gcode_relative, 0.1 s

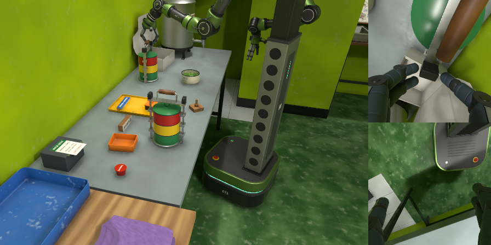R 147 -293 913, 0 0 -100, 0 100 0, 126, tips 0 -75 146, 12 74 147, -12 74 147. L 666 222 1031, 12 -15 -98, 75 66 -1, 34, tips 0 26 146, 12 -25 147, -12 -25 147. Base. Camera -547 1665 1566, 46 -72 -52, -83 -56 3

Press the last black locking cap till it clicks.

T2 G91 G1 X-5.1 Y-3.4 Z4.0 A2.1 B1.7 C0.0 S33.7
